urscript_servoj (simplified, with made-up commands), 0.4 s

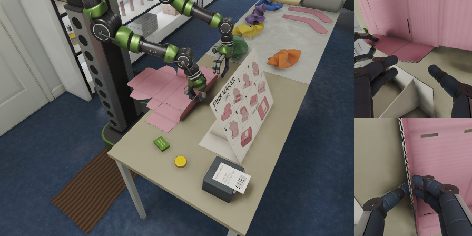R joints -20 9 67 -10 -44 -149, 517 -50 811, -12 13 -98, -99 5 13, 0, tips 0 -8 144, 12 6 146, -12 6 146. L joints 10 11 61 12 -61 -112, 538 173 827, 9 -74 -66, 25 66 -71, 50, tips 0 34 146, 12 -33 147, -12 -33 147. Torso joints 783. Base. Camera 935 -807 1597, -40 56 -73, 84 54 -5
right: servoj([-0.3513, 0.1574, 1.1651, -0.1783, -0.7621, -2.5939])
right: rq_move(255)
right: set_thumb([0.000, -0.008, 0.144])
right: set_index([0.012, 0.006, 0.146])
right: set_middle([-0.012, 0.006, 0.146])
left: servoj([0.1675, 0.1964, 1.0671, 0.2098, -1.0661, -1.9468])
left: rq_move(155)
left: set_thumb([0.000, 0.034, 0.146])
left: set_index([0.012, -0.033, 0.147])
left: set_middle([-0.012, -0.033, 0.147])
set_torso([0.783])
set_base([0.000, 0.000, 0.0000])

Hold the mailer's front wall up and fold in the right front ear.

right: servoj([-0.3583, 0.1412, 1.1767, -0.2021, -0.7427, -2.5746])
right: set_thumb([0.000, 0.022, 0.125])
right: set_index([0.012, -0.018, 0.132])
right: set_middle([-0.012, -0.016, 0.133])
left: servoj([0.0867, 0.0898, 1.2170, 0.1882, -1.0931, -1.8549])
left: rq_move(154)
set_base([0.000, 0.000, -0.0001])
